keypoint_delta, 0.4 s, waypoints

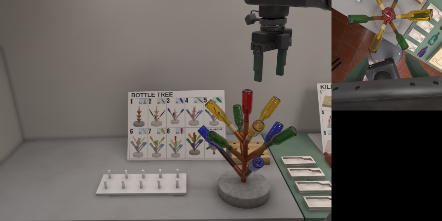R 277 257 877, 0 100 -1, 84 1 55, 80. Base. Camera 712, -2 37 93, 100 5 0

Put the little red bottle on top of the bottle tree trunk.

done
